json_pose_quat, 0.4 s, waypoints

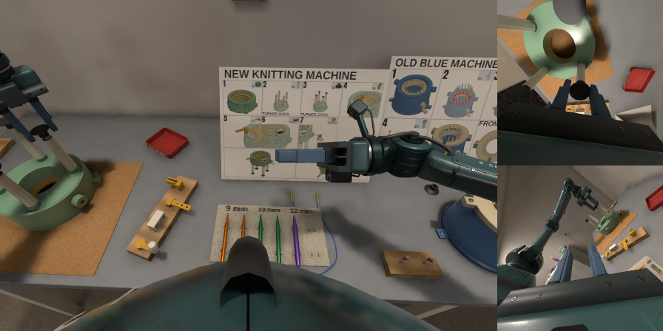R 391 -61 252, 0 100 0, 71 0 -70, 30. L 508 450 209, -6 -6 -100, 77 -64 -1, 35. Base. Head 0 49. Camera 106 -1 552, 66 0 -75, 0 -100 0
{"right": {"position": [0.391, -0.061, 0.252], "rotation": [0.653, -0.651, -0.274, -0.274], "gripper": 0.030}, "left": {"position": [0.508, 0.450, 0.209], "rotation": [0.014, 0.906, 0.422, -0.038], "gripper": 0.035}, "base": [0.000, 0.000, 0.000], "head": [-0.001, 0.854]}

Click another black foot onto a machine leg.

{"right": {"position": [0.392, -0.060, 0.252], "rotation": [0.653, -0.651, -0.275, -0.273]}, "left": {"position": [0.509, 0.450, 0.205], "rotation": [0.011, 0.906, 0.422, -0.039], "gripper": 0.026}}
